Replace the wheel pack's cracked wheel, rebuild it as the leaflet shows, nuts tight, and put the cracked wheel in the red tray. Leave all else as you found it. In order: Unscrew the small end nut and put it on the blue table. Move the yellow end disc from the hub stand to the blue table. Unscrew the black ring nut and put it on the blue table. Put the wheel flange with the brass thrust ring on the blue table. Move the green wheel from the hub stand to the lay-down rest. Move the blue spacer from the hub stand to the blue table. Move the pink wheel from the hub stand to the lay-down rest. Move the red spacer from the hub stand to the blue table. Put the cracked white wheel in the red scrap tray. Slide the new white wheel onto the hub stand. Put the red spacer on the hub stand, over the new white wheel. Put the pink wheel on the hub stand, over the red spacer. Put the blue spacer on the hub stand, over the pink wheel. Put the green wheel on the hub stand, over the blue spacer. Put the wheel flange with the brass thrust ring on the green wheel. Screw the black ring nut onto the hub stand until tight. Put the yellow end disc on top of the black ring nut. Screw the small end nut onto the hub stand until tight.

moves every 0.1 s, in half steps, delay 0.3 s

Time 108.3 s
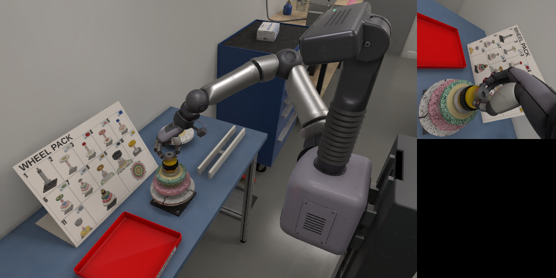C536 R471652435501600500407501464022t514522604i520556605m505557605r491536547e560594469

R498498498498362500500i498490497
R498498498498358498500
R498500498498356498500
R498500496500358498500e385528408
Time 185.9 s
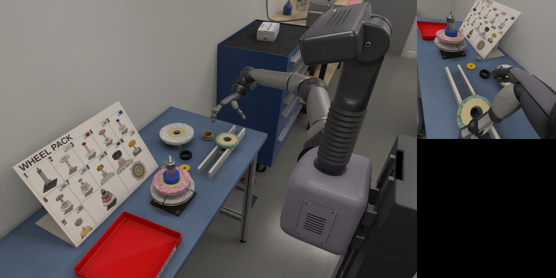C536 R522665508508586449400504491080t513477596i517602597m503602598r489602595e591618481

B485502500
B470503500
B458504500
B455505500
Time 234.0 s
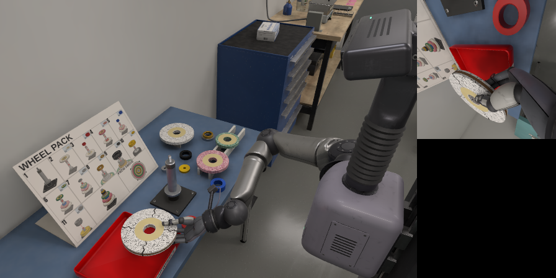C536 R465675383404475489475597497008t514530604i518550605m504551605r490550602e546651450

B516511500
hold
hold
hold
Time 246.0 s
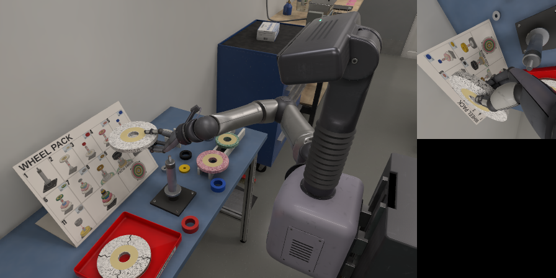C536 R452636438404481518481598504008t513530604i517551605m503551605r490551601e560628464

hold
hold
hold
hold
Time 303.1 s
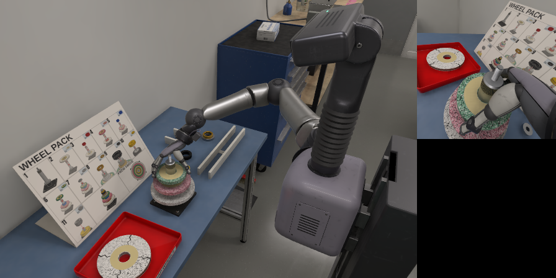C536 R471671434509585448401505491080t512481599i518598599m503595602r489592601e561618478

Rt501500499m501502499
hold
Rm500501500
R500494500
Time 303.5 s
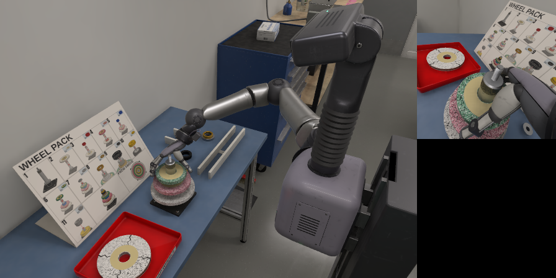C536 R471671434509585448401505491080t512477596i518602596m503601598r489602594e561618478

R498480516
R496464539e510502503
R495454563e515504504
R495452583e515506504
R501462602504502500500
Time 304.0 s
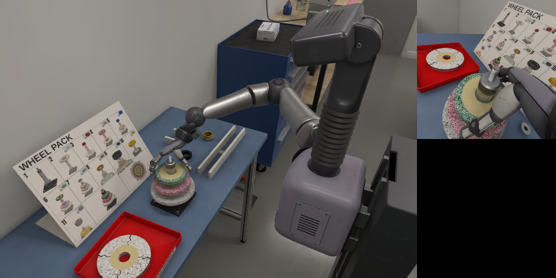C536 R470668437509585448401505491080t512477596i518602596m503602598r489603594e561618478

R511480619506506501500
R531506629512512501500
R547530632516514500500
R557544632520516500500
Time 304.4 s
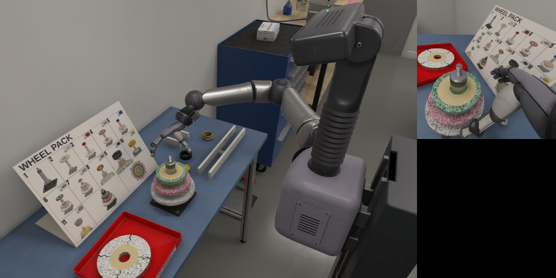C536 R470662455508586450400505492080t512478596i518602596m503602598r489603594e564619479

R561548632522518502500e551522508
R561550630522518502500
R561550632522518502500
R561550632520518500500
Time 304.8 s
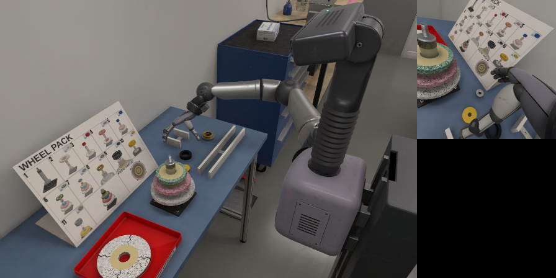C536 R480669480503591459400504503080t512477596i518602596m503602598r489603594e573621481

R561550630520518500500
R561550628520518500500
R556546624520518500500
R549540609518516500500
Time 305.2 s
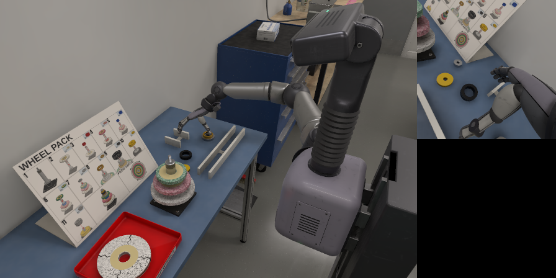C536 R490678505498595470401503515080t512478596i518602596m503602598r489603594e579625481

R540532586516512500500
R524518550
R510506521
R502500504502502500500
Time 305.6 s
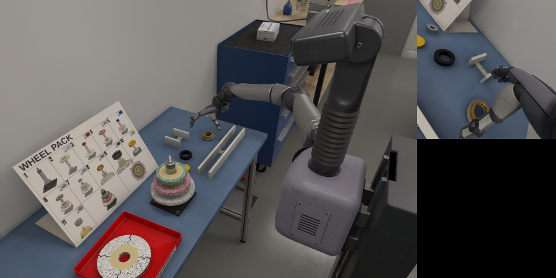C536 R500687526496598481403500524080t512477596i518602596m503602598r489603594e577628481

hold
hold
Ri500499501
Rt500500501i500498502m500499501r500499501
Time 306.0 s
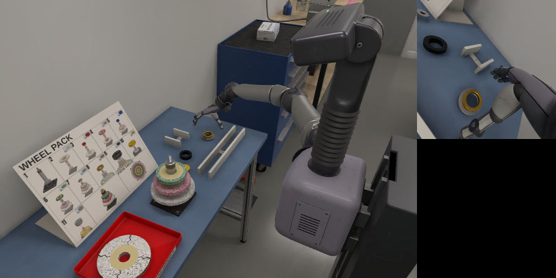C536 R501688529495598483403500526080t512478596i518602596m503602598r489603594e577628481

Rt503504503i501494505m501496503r500483505
Rt500509506i502490506m501492505r501447496
Rt501511506i502489506m502489506r502435473
Rt501508505m501491505r502451458
Rt501505502
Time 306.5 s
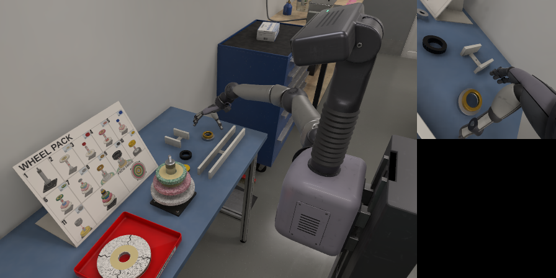C536 R501688529495599483403500526080t514481599i518597600m504599600r490583599e577628481

Rt499502501r501496483
Rr500500494
hold
hold
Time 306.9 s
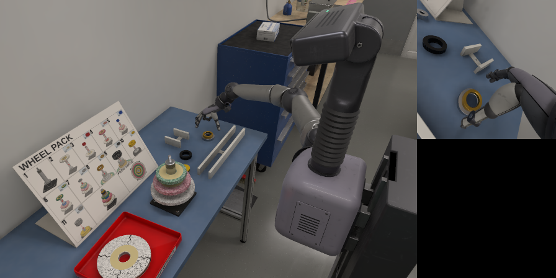C536 R501688529495599483403500526080t514489603i520590604m505590605r491534558e577628481

R500522498t500504501i500493501m500496500
R500544498t500505501i500492501m500495500
R500558498i500493501m500495500e486530498
R500556498t500505500m500495500e486530498
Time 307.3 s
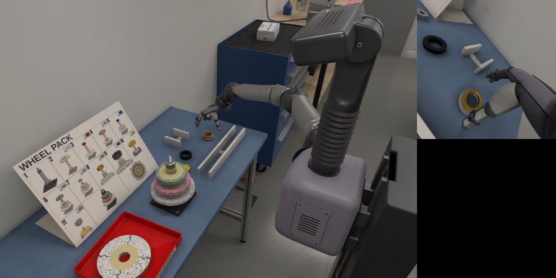C536 R501689529495599484403500526080t513490603i520588604m505589605r491534556e577629481

R500538496t500504501i500498500m500499500e490524499
Rt500512502i500494501m500495501r500500498
Rt500501500i501500500m500498500r500499500
R502498498i500502500
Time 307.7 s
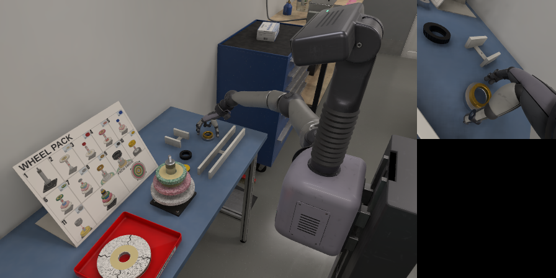C536 R501699529495598483403500526073t513496604i520581605m505583605r491534556e574634481

Rm500499500r500500501
hold
Rm500499500
Rt500509500i500492500m500491500
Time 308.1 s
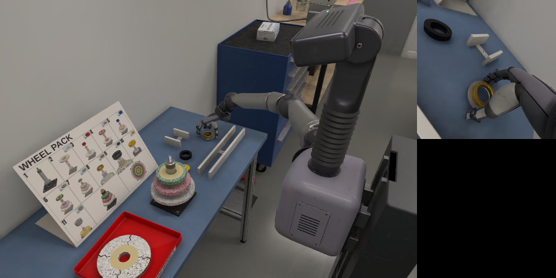C536 R501699529495599483403500526070t513498605i520581605m505582605r491533555e574634481

Rt500513500i500489500m500488500
Ri500489500m500488500
Rt500502500i500499500m500496500
Rt500507500i500498500m500497499r500500499
Rt501516499i500494500m500494499r500500497
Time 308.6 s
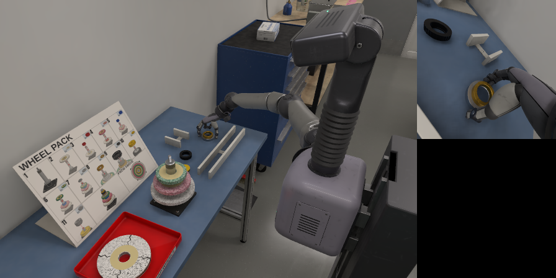C536 R501699529495599484403500526055t513506605i520573606m505574605r491534556e574634481

Rt501522498i499491500m500491499
hold
Rt501522497i499488499m500488498r500500498
Rr500500498
Rr500500498
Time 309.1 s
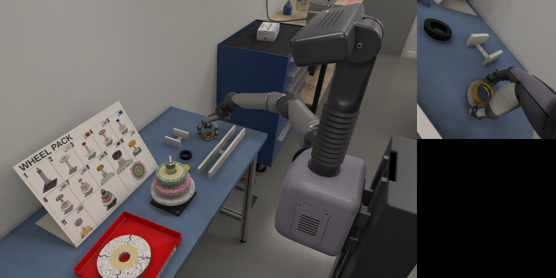C536 R501699529495599483403500526052t513508605i520573606m505573605r491534553e574634481

Rr500500498
R500482496
R500456496r500501498
R494426481
R487406455
R477402422r500501498
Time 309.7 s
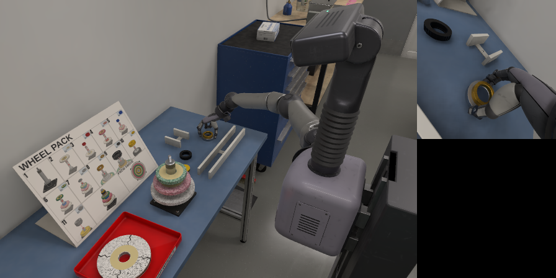C536 R501698529496599483403500526051t513508605i520572605m506572605r491534550e575633481

R468408399
R463416383
R460420380e526480497
R462420377
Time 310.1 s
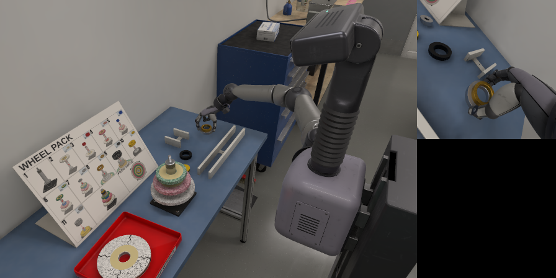C536 R498682520495599484403500526051t513508605i520572605m506572605r491535548e584625481

R462420377
R462418377
R460420378
R460420378
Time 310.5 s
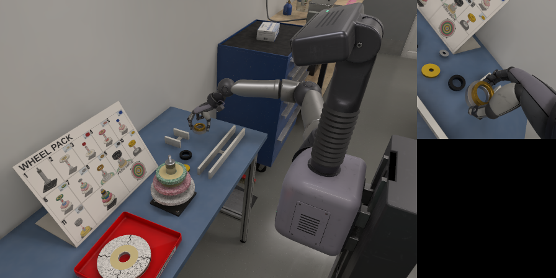C536 R491668499495599484403500526051t513508605i520572605m506572605r491536547e587621480

R460420378498498498500
R460426376e453460493
R459438372
R459460366
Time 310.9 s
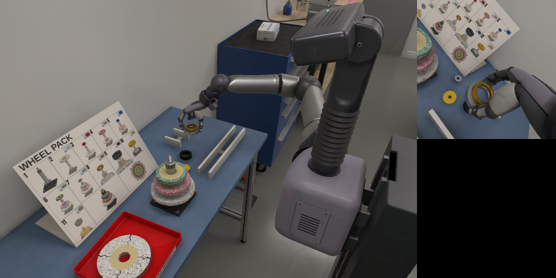C536 R484654477495599484403500526051t513508605i520572605m506572605r491536547e582614480

R456482364
R460500374e429466478
R468508393e437476479
R478506426
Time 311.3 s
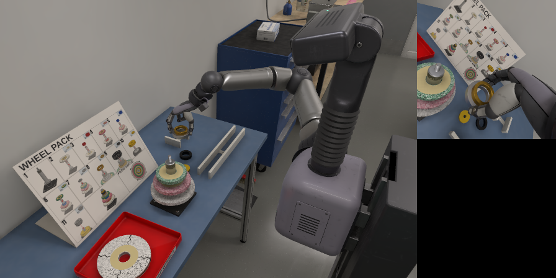C536 R476644454496599483403501525051t513508605i520572605m506572605r491536547e571605477

R490502461
hold
hold
hold
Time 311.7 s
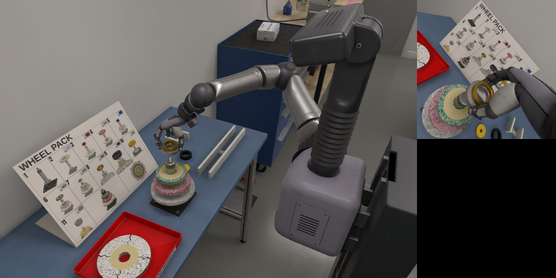C536 R471646436496599483403501525051t513508605i520572605m506572605r491536547e562602474

R500512498
R500526498
R502538498
R502540498
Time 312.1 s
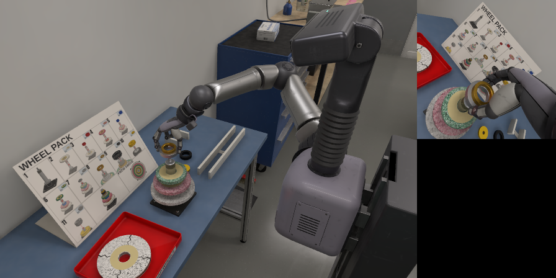C536 R471646435496598483403501525051t513508605i520572605m506572605r491536547e561602474

R502532498
R500522498t502522496m499488498r500501500
R500514498
R500514498
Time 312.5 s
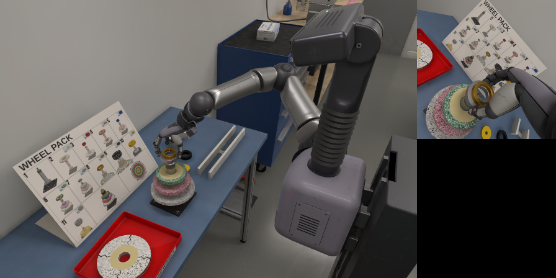C536 R471653436496598483403501525051t513508605i520572605m506572605r491536547e561604474

R502530496
R502548496e492522505
R502552498
R500540498
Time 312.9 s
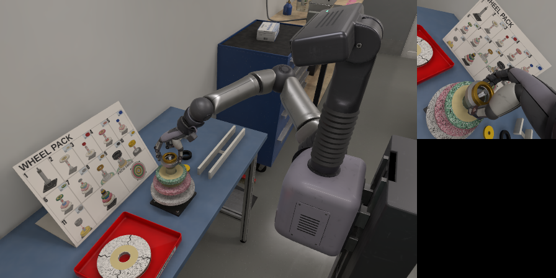C536 R470657436496598483403501525051t514508604i519572605m505572605r491537547e560605475

R500520498
hold
hold
R502498498
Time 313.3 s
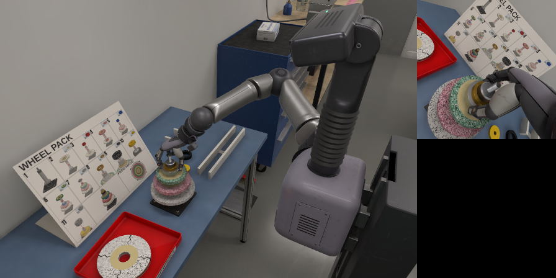C536 R471665436496598483403501525051t514508604i519572605m505572605r491537547e559608475

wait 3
Rt500511499i500495500m500494499
Rt500499500i500499500m500499500
Rt500499500i500502500m500502500
Rt500498500i500503500m500503500
Rt500497500i500504500m500504500
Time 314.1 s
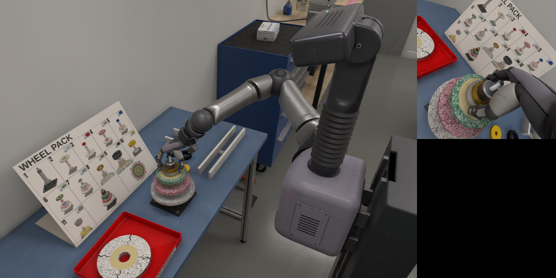C536 R471666436496598483403500525053t514507604i519572605m505572605r491537547e559609475

Rt500494500i500505500m500505500r500499502
Rt500496500i500502500m500502500r500499504
Rt499498500r500499504
Rr500499505
Rt499501500r500499504
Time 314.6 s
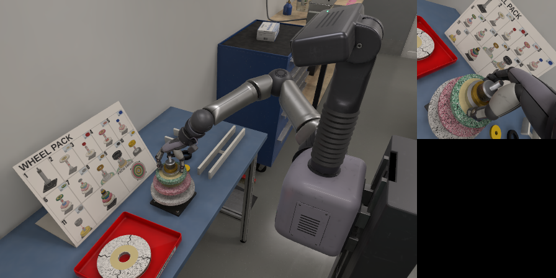C536 R471666436496598483403500525063t514502604i520577605m505577605r491536548e559608475

R500484496r500499504
R500458496
R500432498
R500416498
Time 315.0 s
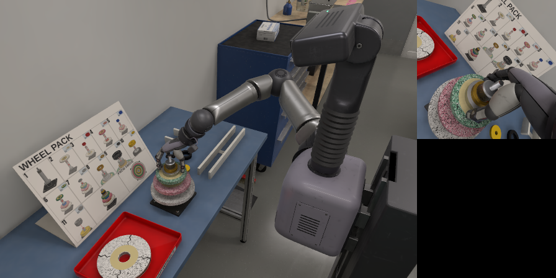C536 R471666436496598483403501525063t513501604i519577605m505577605r491535554e559608475

R502428516502494500500
R505456544506484501500e529508511
R511498579508474501500
R514542603508466501500
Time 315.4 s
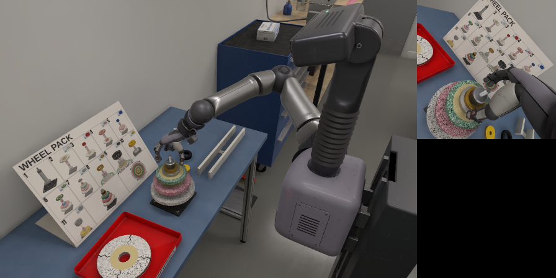C536 R471654436496598483403500525063t513502604i519577605m505577605r491534555e562603474

R515572615510462501500
R515586617510460501500
R515590617512460501500
R515588619512460503500
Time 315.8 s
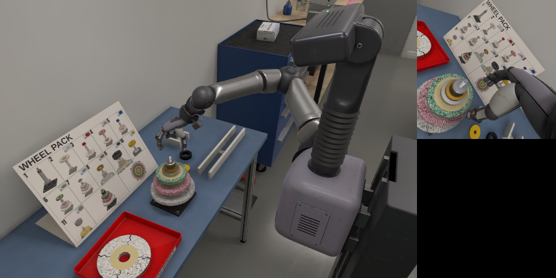C536 R473655451498599487400499509063t513502604i519577605m505577605r491534555e569611478

R515588619512460503500e503558508
R517586617512462503500
R516580605512464501500
R514566589510470501500
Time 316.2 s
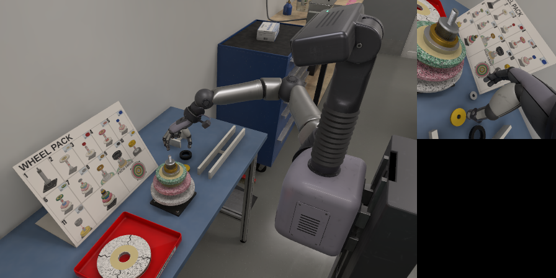C536 R475671473500600493401498484063t513502604i519577605m505577605r491534555e571620480

R509544559508478501500
R506522532504488502500
hold
hold
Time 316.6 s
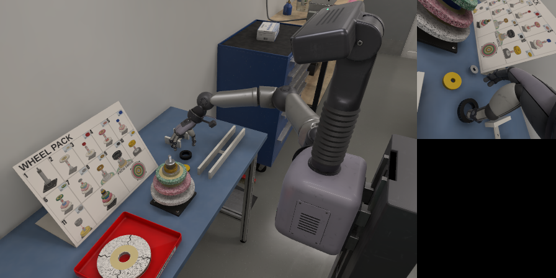C536 R478685492500600498407499463063t513502604i519577605m505577605r491534555e567628480

hold
R498522496
R498544498502500498500
R498560498
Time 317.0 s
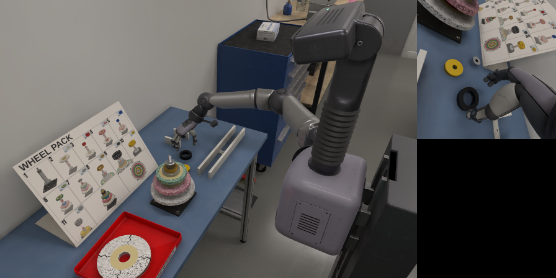C536 R478687494499600500408499460063t513502604i519577605m505577605r491534555e566629480

R498556498
R500538496
hold
hold
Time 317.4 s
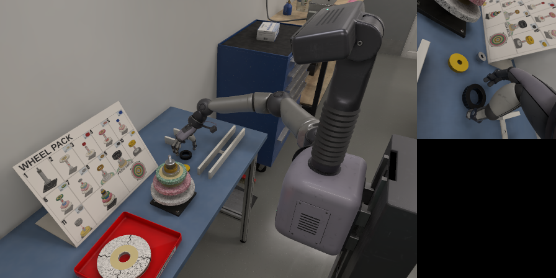C536 R478696494500600500408501460063t513502604i519577605m505577605r491534555e564632479

hold
Rt500505500i500496500m500496500
R500496500t500513500i500489500m500488500
Ri500488500m500488500
Rt500502500i501500500m500499500
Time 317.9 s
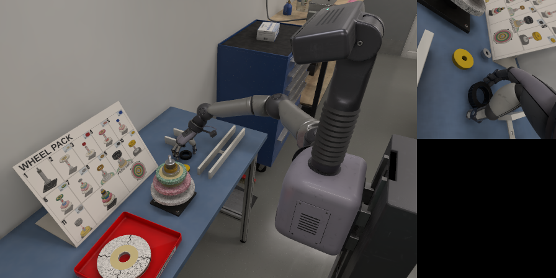C536 R478699494500600500408500460061t513502604i519576605m505577605r491534555e563633479

Rt501509499i500498500m500498499r500500499
R502492498t501520497i499493499m500493498r500500497
R502468496t502526495i499488498m500488497
R501436492500496500500t501523496i499488499
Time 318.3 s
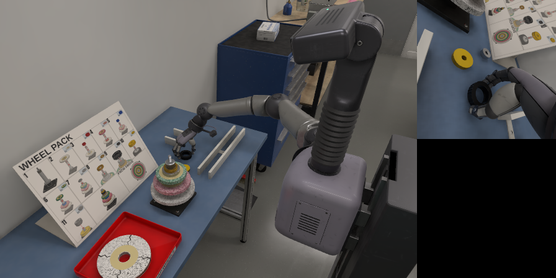C536 R478698495500600500408500460048t513509604i520570606m505570605r491534555e563633479

R497408472500480500500t502525494i499485498m500485497r500500498e508470503
R494394448500460500500r500500498e498474500
R492394426500442500500m500486497r500500498e483474496
R491400417500432500500t501526494r500500498
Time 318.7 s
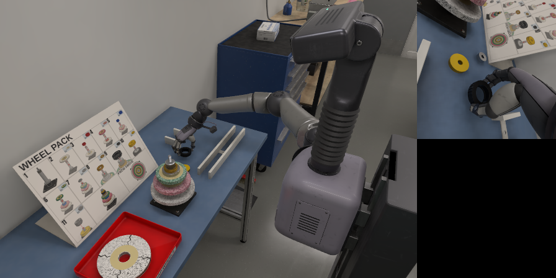C536 R478689493500600500410500456044t513512605i520569605m505569605r491534552e565629480

R490406411500428500500
R490408409500426500500r500501498
R490408409500426500500
R490406409500428500500
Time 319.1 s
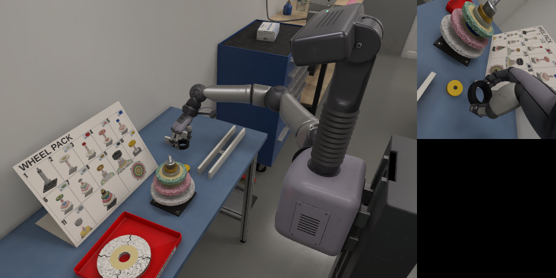C536 R476672479500600501433500425044t513512605i520569605m505568605r491534550e560624478

R488406409498428500500t502526494r500501498
R490410409498428500500
R490422409500428498500
R490440409500428500500e424478448
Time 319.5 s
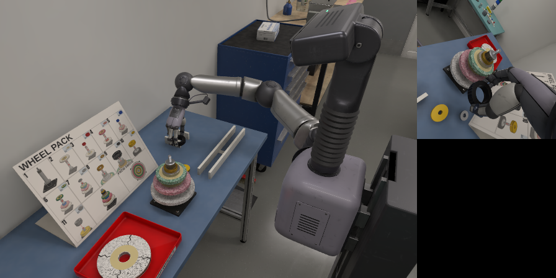C536 R474655463499600501473500404044t512512605i520569605m505568605r491535548e550617474

R490466409500428500500e432492447
R490490413500430500500
R491504424500440500500
R493508440500452500500
